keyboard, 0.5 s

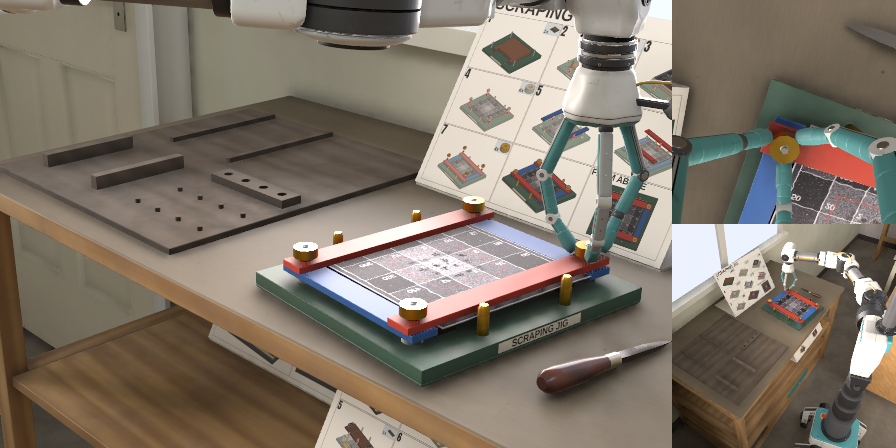R 281 447 1099, 0 100 0, -90 0 -44, 25, tips 0 -19 199, 16 9 199, -16 10 200. Base. Camera 508, 0 36 93, 100 0 0

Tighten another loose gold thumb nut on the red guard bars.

> a1 e39 x18 thumb 0 10 -3 index -13 -5 -4 middle 12 -8 -4
